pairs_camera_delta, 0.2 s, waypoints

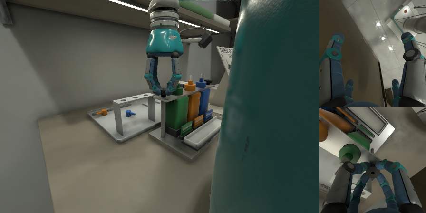R 10 -43 319, 0 94 34, -79 21 -57, 20, tips 0 -16 123, 16 0 123, 0 18 123, -18 0 123. L -445 51 -293, 0 94 35, 51 -30 81, 126, tips 0 73 123, 73 0 123, 0 -73 123, -73 0 123. Base. Head -60 20. Camera 223, 0 -94 -35

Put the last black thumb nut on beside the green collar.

R: position x=+0 y=-4 z=-1 rotation rx=-0.1 ry=+0.2 rz=+0.0 grip=-8 thumb thumb_x=+0 thumb_y=-1 thumb_z=+0 index index_x=+0 index_y=+0 index_z=+1 middle middle_x=+0 middle_y=+0 middle_z=+1 ring ring_x=+0 ring_y=+0 ring_z=+1 | L: position x=+0 y=+0 z=+0 rotation rx=+0.0 ry=-0.1 rz=+0.1 | base forward=-1 left=+0 turn_left=+0.0
